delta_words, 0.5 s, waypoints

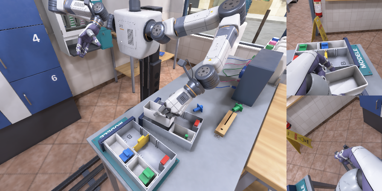R -274 252 692, 28 56 -78, -93 36 -7, 96, tips 15 -12 123, 21 106 124, 4 106 125, -13 107 122, -28 104 102. L 69 416 426, -48 81 33, 57 0 82, 34, tips 15 -13 125, 15 -79 125, 6 -45 62, -10 -43 56, -22 -41 51. Base. Camera 1424, 0 62 78, 100 1 0

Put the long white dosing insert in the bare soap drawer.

R right 0 L left 2 down 13 cw 1 close 15t501488499i501512499m500500500r500500500l501500500 B500500500
